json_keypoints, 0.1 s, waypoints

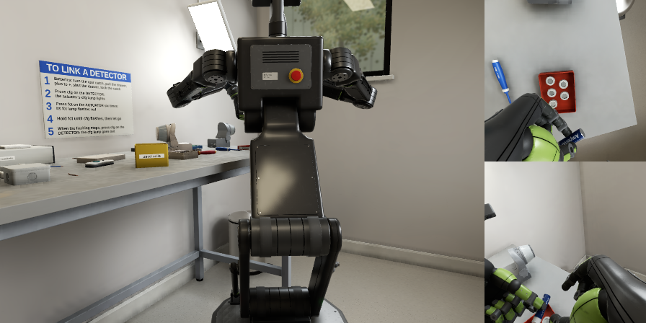R 467 3 1038, 12 70 -71, 98 -18 0, 23, tips 15 20 125, 15 73 126, 6 44 74, -10 40 66, -21 39 60. L 472 58 1003, -16 -89 -44, -8 -43 90, 1, tips 15 -35 124, 16 -58 125, 7 -45 63, -10 -42 56, -22 -42 51. Base. Camera -1201 132 988, 99 0 -12, 0 -100 -1
{"right": {"points": [451.8, -80.9, 1123.0, 445.7, 6.5, 1038.2, 487.8, -1.1, 1038.1], "thumb": [14.8, 20.5, 124.7], "index": [15.4, 72.9, 125.8], "middle": [6.5, 43.7, 74.2], "ring": [-9.8, 40.3, 65.8], "little": [-21.5, 38.9, 60.0]}, "left": {"points": [491.2, 163.9, 1055.4, 471.1, 53.1, 1012.4, 472.7, 62.2, 993.5], "thumb": [14.8, -35.5, 124.0], "index": [16.0, -58.1, 125.4], "middle": [6.7, -45.0, 62.6], "ring": [-10.1, -42.2, 55.9], "little": [-22.0, -41.9, 50.6]}, "base": [0.0, 0.0, 0.000]}

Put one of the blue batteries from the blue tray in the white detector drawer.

{"right": {"points": [451.3, -81.4, 1122.7, 445.9, 6.0, 1037.9, 488.2, -2.0, 1037.9], "thumb": [14.9, 20.4, 124.7], "index": [15.3, 73.1, 125.8], "middle": [6.7, 42.9, 73.7], "ring": [-9.8, 40.3, 65.6], "little": [-20.9, 38.8, 59.3]}, "left": {"points": [490.8, 163.5, 1054.3, 471.1, 52.3, 1012.4, 472.6, 61.0, 993.8], "thumb": [16.8, -52.0, 118.3], "index": [18.7, -42.0, 119.4], "middle": [6.6, -45.2, 63.3], "ring": [-10.6, -41.7, 56.6], "little": [-21.3, -41.0, 51.3]}, "base": [-0.1, 0.0, 0.000]}
